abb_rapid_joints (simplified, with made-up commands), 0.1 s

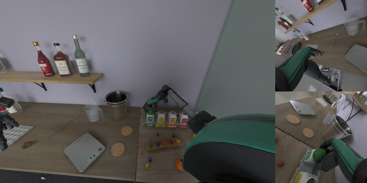R joints 34 47 -7 53 77 -79 -71, 505 -488 140, 0 0 -100, 69 72 0, 50, tips 15 14 124, 24 79 125, 6 79 125, -10 41 66, -21 39 60. L joints 45 22 -18 97 23 -97 20, 572 207 321, 0 0 -100, -100 0 0, 96, tips 15 12 123, 21 -106 124, 4 -106 125, -13 -107 122, -28 -104 102. Torso joints 429. Base. Head -36 29. Camera 77 -53 655, 71 -51 -49, -58 -81 0
T_ROB_R: MoveAbsJ [33.7,47.3,-6.8,53.3,77.2,-79.2,-70.7], v10, fine, tool0;
T_ROB_R: g_MoveTo 49.6;
T_ROB_R: Set_thumb [15.0,14.2,124.3];
T_ROB_R: Set_index [23.7,78.9,125.4];
T_ROB_R: Set_middle [6.4,78.7,125.4];
T_ROB_R: Set_ring [-10.0,40.7,65.6];
T_ROB_R: Set_little [-21.3,38.7,59.5];
T_ROB_L: MoveAbsJ [44.8,22.0,-18.5,96.8,23.4,-96.8,19.8], v10, fine, tool0;
T_ROB_L: g_MoveTo 96.0;
T_ROB_L: Set_thumb [15.1,12.0,123.1];
T_ROB_L: Set_index [21.1,-105.7,124.2];
T_ROB_L: Set_middle [4.0,-106.2,125.3];
T_ROB_L: Set_ring [-12.6,-106.9,121.5];
T_ROB_L: Set_little [-28.1,-104.4,102.2];
Set_torso [429.1];
Set_base [0.0,0.0,0.0];
Set_head [-35.7,28.9];

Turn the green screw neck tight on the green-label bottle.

T_ROB_R: MoveAbsJ [34.1,47.2,-7.0,52.9,77.0,-79.5,-71.0], v20, fine, tool0;
T_ROB_R: g_MoveTo 32.8;
T_ROB_R: Set_thumb [15.0,15.5,124.3];
T_ROB_R: Set_index [23.3,76.4,125.4];
T_ROB_R: Set_middle [6.4,73.7,125.4];
T_ROB_R: Set_ring [-10.0,40.8,65.2];
T_ROB_R: Set_little [-21.1,38.7,59.7];
Set_base [0.1,0.1,0.0];
